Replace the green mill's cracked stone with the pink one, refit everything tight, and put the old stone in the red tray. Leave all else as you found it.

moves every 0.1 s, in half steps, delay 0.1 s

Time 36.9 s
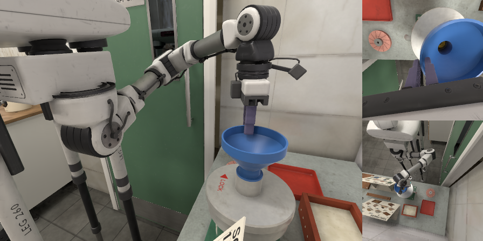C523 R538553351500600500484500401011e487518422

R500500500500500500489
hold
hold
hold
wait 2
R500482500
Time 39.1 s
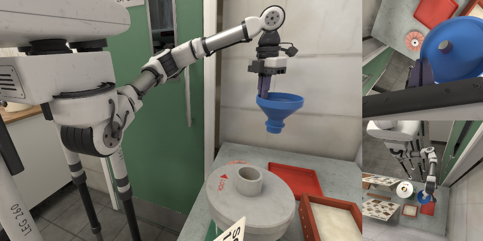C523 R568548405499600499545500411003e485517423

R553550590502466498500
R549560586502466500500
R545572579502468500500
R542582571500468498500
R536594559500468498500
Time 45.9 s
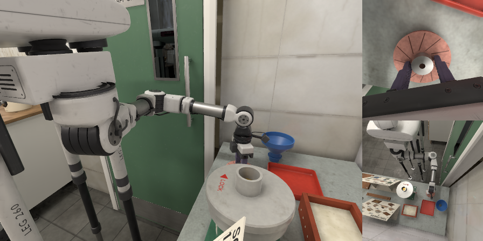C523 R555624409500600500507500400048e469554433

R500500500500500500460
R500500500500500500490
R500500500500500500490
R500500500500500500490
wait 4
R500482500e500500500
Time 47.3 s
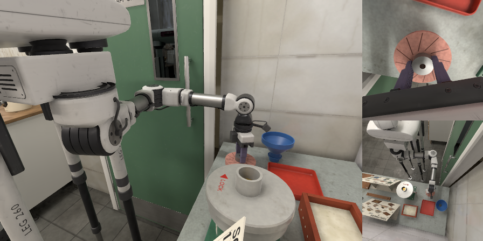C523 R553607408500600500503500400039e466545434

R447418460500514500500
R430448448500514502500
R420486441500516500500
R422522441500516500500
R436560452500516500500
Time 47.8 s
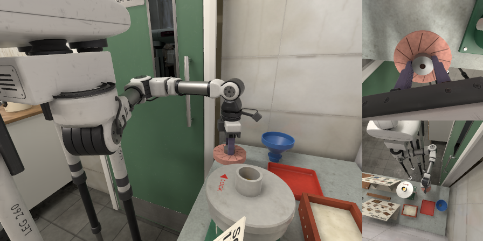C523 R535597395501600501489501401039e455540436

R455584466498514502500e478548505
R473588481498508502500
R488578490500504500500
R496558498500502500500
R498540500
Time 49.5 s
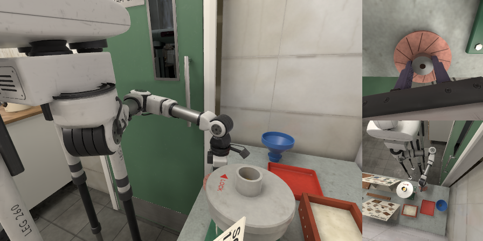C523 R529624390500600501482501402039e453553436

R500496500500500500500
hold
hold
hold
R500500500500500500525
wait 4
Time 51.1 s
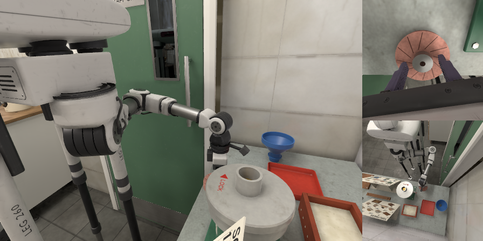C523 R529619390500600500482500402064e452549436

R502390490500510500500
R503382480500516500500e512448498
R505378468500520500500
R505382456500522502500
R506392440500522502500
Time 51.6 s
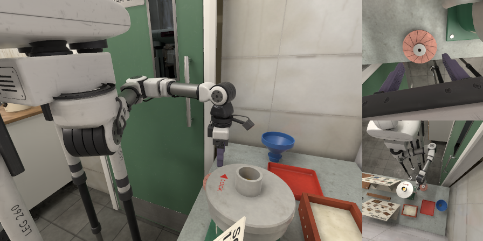C523 R530590385501600500470501405080e456534435

R509402424498524500500
R513420406498524500500
R514436393500524502500
R514458381500524502500
R514474379500522500500e598462453
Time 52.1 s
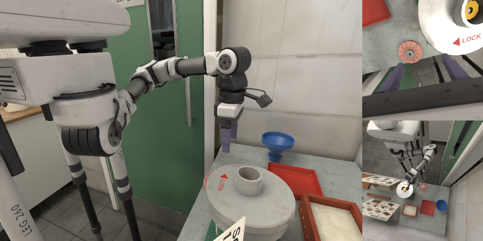C523 R532568362500600501450500413080e477522428

R512490388498520500500e590470451
R511500402498518500500
R508508430498514500500
R507512456500508500500
R503508480500504500500
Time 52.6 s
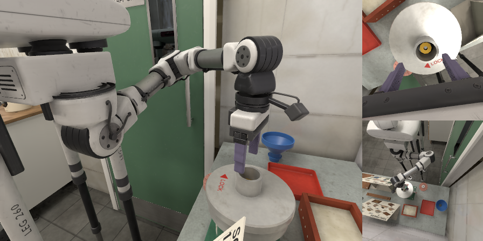C523 R535567338500600500437500422080e495518417

hold
hold
hold
R500512500
R500526500
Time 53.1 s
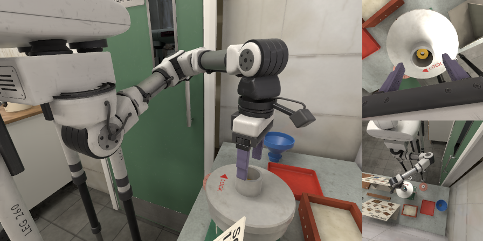C523 R535568336500600500437500423080e496518417

R500534500
R500534500
R500534500
R500534500498500498485
R500528500
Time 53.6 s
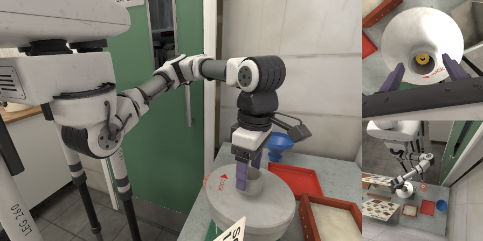C523 R535576336500600500437500423080e496523418

R500518500500500500500
R500510500
hold
R500500500
R500498500500500500460
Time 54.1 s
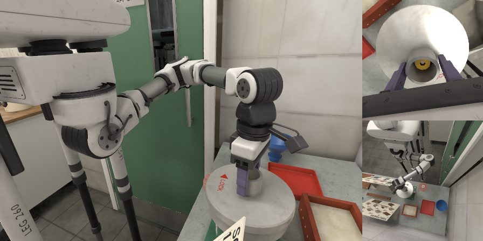C523 R535580336500600500437500423065e497524418

R500498500500500500460
R500500500500500500490
R500500500498500500490
R500500500498500500490
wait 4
R500500500498486500500
R500498500498464500500
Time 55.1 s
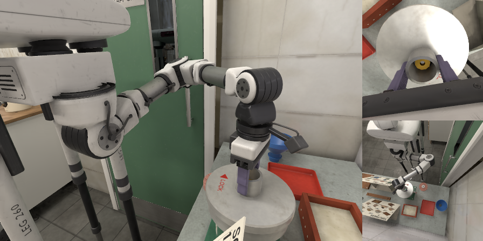C523 R535580336501600500437501422056e497523418

R502498500498430502500e490470496
R502498500498402502500
R502498500498388502500e488466494
R502498500498386502500e496494500
R502498502498386502500
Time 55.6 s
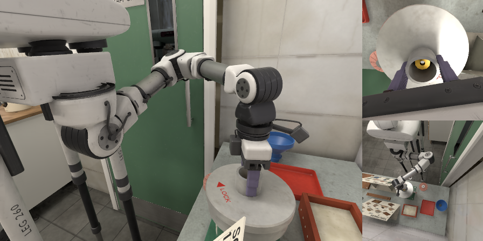C523 R535580336501600501507501400056e495516417

R502498502498388502500e500508504
R502498502498388502500e500506502
R500498502498388502500e504518504
R500498502498386500500e500504500
R500498502498386500500e498506504
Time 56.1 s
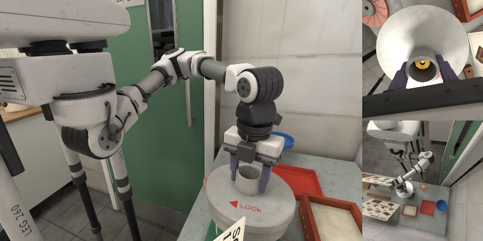C523 R535579336500600501589500454056e495516416

R500498502498386500500e498504502
R500498502498388500500e496500502
R500498502498388500500e498506504
R500498502498388502500
R500498502498388502500e498508504
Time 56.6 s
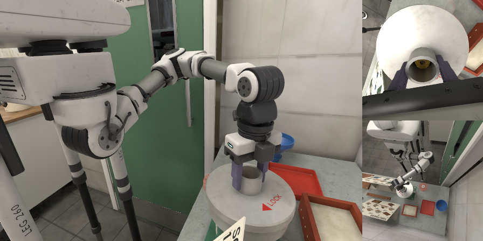C523 R535579336500600501585499553056e495515416

R498498502498394502500e498506502
R498496502498432502500
R498494502
R498490500500496500500
R498488500
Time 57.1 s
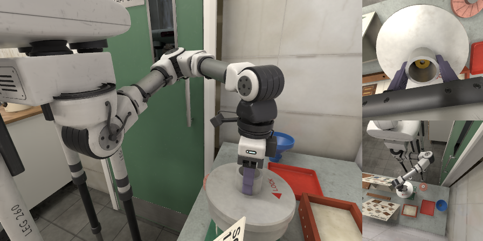C523 R535579336500600500540500592056e494515417

hold
hold
hold
R502476500
R500458500e500504502
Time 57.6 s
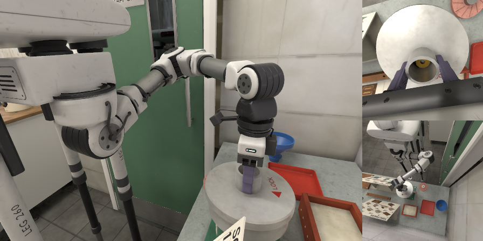C523 R535578336500600500540500592056e494514416

R500446502500502500500e500504502
R500444504500506500500
R505450526500518500500
R508464550500534500500
R513478582500550500500
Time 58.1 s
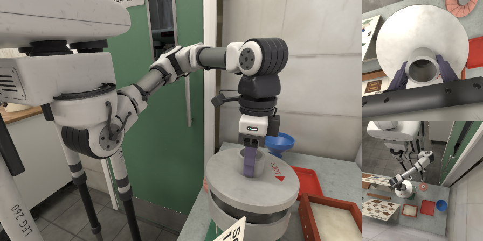C523 R536566340500600501548500588056e491516419

R518486603500560500500
R518494613500564500500e439536542
R520498613500566500500e427506534
R520502613500568498500e433502526
R520504615500568498500e435498522
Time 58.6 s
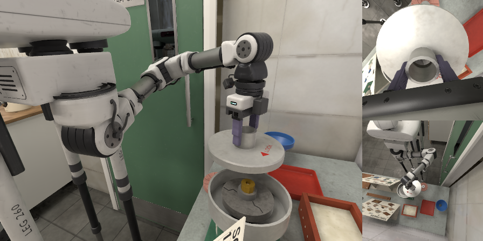C523 R541564366500600500587500549056e475523429

R518510615500568500500e447512520
R518514613500568500500e454508514
R520522611502568498500e460508511
R520526609502568498500e470518511
R518536605502568498500e478538513
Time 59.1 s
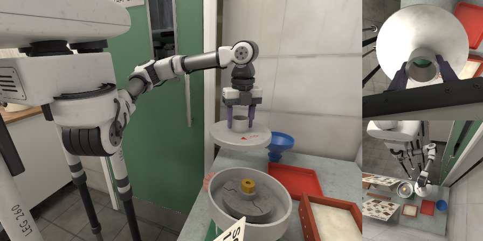C523 R546569396500600500599500488056e464527433

R518546603500568500500e486544510
R517556597500568500500
R515566590502566500500
R515578576502566498500
R512588564500568498500
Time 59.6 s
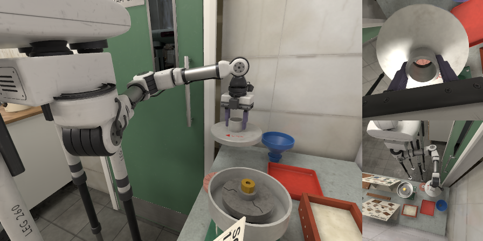C523 R550584421500600500574500433056e462539435

R510598550500568500500
R507604536502562500500
R505598518502544498500
R502586506500524498500
R502564500500510500500
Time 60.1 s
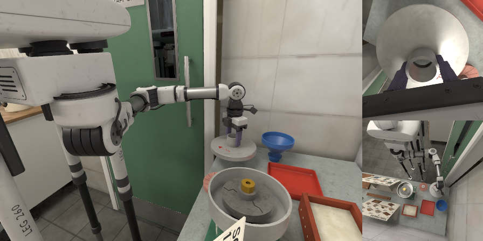C523 R552610431501600500533500406056e461552435

R500542498
R500518498
hold
hold
hold
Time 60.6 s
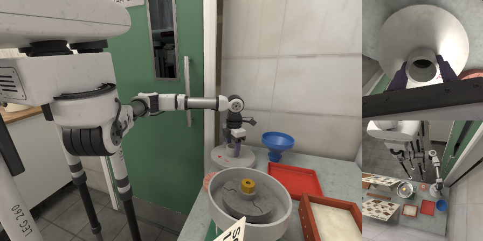C523 R552618431500600500530500405056e462555435

hold
R500504500
R500512500
R500514500
R502508500
R500502500
hold
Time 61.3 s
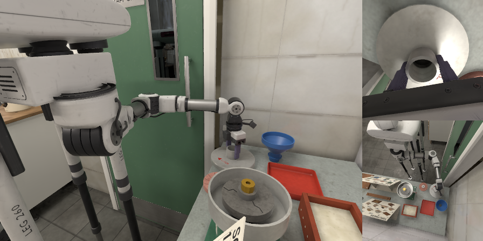C523 R552622431500600501531501405056e462556435

hold
R500496500500500500500
hold
hold
hold
R500500500500500500524
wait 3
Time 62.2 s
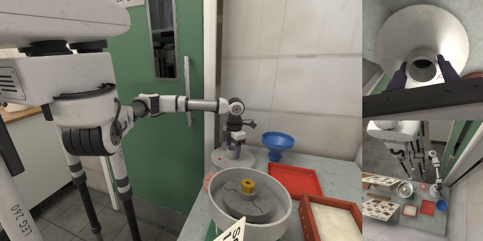C523 R552621431500600501530501405074e462556435

hold
hold
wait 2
R500480500
R500458500498500500470
R500434500498502498500
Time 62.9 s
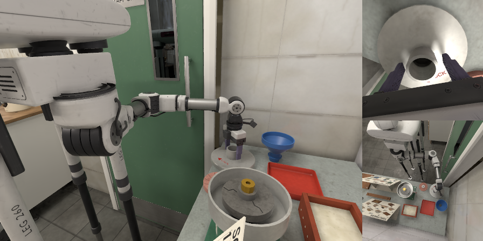C523 R552617431500600500530500405080e462554435

R498418494500504500500
R495398480500514500500
R495388460500524500500
R490392438500528500500
R485404416500530500500
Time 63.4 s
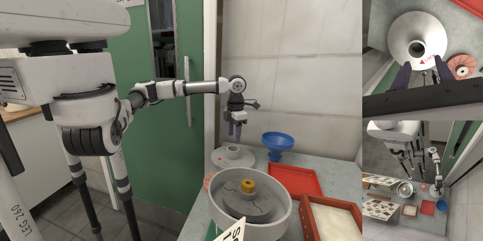C523 R551592424501600500516500401050e461541435

R483422399500532500500
R480436387500532502500
R480452377498532502500
R480462373498532502500
R480472371498532500500
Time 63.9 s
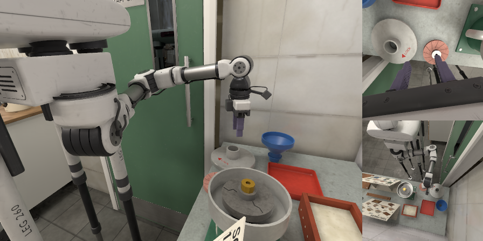C523 R546577398500600500491500400050e464534434

R478480371498530500500
R478488369498532500500
R478490369500532502500
R477496367500532502500
R480498369498530500500
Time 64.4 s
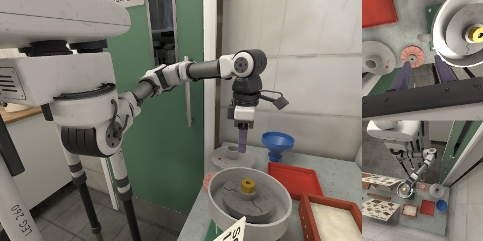C523 R540573361500600501460501408050e481529428

R480502379498528500500
R482504395498526500500
R485510422498520500500
R492510452498512500500
R497508478
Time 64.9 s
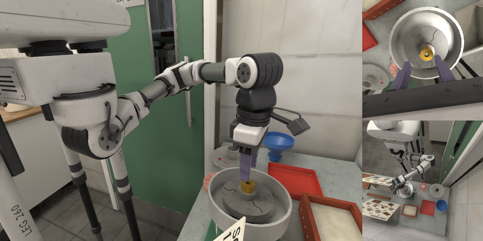C523 R535574337500600500443500418050e497527418

hold
hold
hold
R500510500500492500500
R500524500500484500500
R500532500500480500500
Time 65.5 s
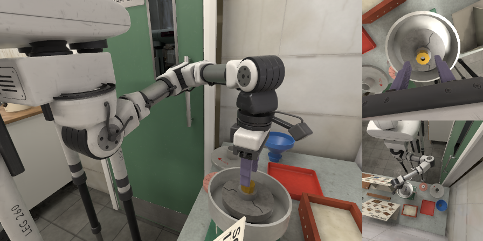C523 R535576336500600500446500416050e498528418

R500530500500480500487
R500524500500484500500
R500518500500488500500
R500510500
R500504500
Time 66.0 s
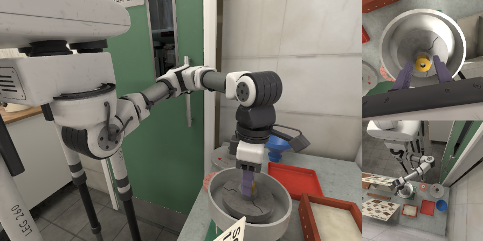C523 R535582336500600500458500409037e498529418

R500500500500498500500
R500500500500498500463
R500500500500500500500
hold
hold
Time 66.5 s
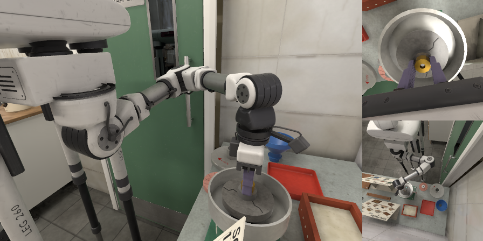C523 R535583336500600500459500409030e498529418

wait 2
R500500500500454500500
R500500500500408502500
R500500500500384502500
R500500500500384502500
R500500500500384502500
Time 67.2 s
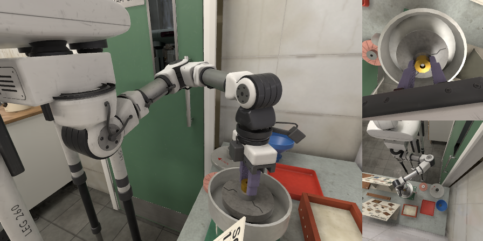C523 R535583336500600500530500405030e496523418

R500500500500384502500
R500500500500382502500e494474494
R500500500500382502500e498488496
R500498500500384502500e498492498
R500500500500384502500e502504500
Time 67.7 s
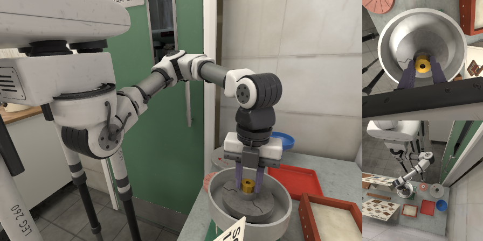C523 R535582336500600500595500469030e495517417

R500498500500384502500e500496498
R500500500500384502500e504506500
R500500500500382502500e502500498
R500500500500382502500e502504500
R500500500500384502500e502502500
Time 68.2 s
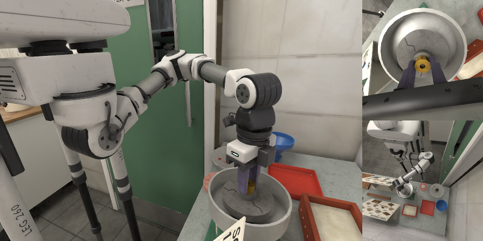C523 R535582336501600500567499574030e495517417

R500500500500384502500e500498500
R500500500500384502500e502506502
R500500500498382502500
R500500500498382502500e498498500
R500500500500382502500e500502502
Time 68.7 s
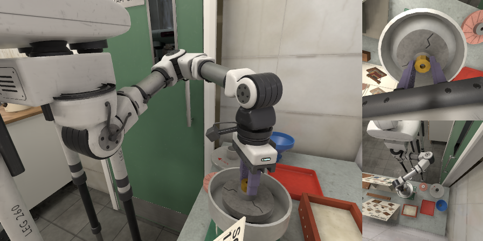C523 R535582336500600500470500595030e495516416

R500498500500384502500e500500500
R500500500500384502500e500504504
R500498500500384500500
R500498500500390500500e492476496
R500500500500430502500
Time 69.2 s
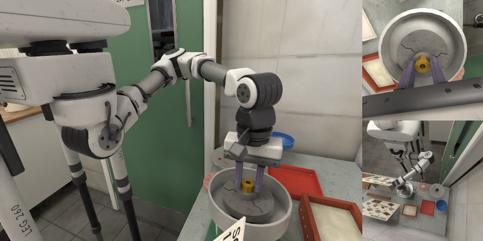C523 R535582336500600500403500523030e494514416

R500500500500472500500
hold
hold
R500500500500500500515
R500500500500500500512
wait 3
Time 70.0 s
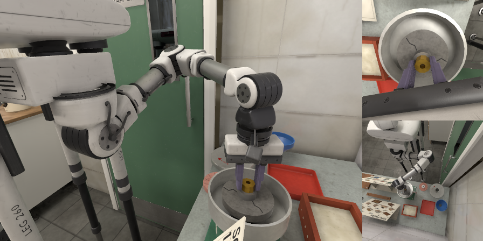C523 R535582336500600500401500511036e494513416

hold
R500500500500508500500
R500500500500548500500
R500500500500590500500
R500500500500612500500
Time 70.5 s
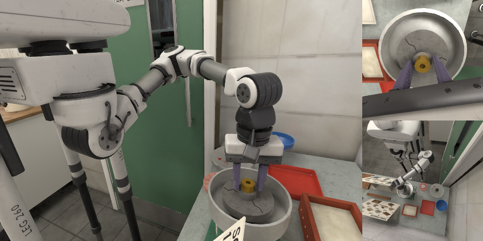C523 R535582336500600500405500533042e495517417

R500500500500616500500
R500500500500616500500
R500500500500616500500
R500500498498616500500
R500500500498616498500
